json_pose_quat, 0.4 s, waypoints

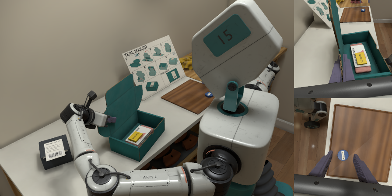R 306 -531 891, 4 17 -98, 97 -26 0, 64. L 551 65 952, 0 -79 -61, -100 0 0, 3. Base. Camera -58 747 1606, 45 -72 -52, -86 -50 -5
{"right": {"position": [0.306, -0.531, 0.891], "rotation": [0.054, -0.790, -0.607, -0.069], "gripper": 0.064}, "left": {"position": [0.551, 0.065, 0.952], "rotation": [0.310, 0.634, -0.636, 0.312], "gripper": 0.003}, "base": [0.000, 0.000, 0.000]}

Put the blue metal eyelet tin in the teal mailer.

{"right": {"position": [0.306, -0.541, 0.849], "gripper": 0.061}, "left": {"position": [0.551, 0.066, 0.952], "rotation": [0.310, 0.635, -0.636, 0.311], "gripper": 0.000}}
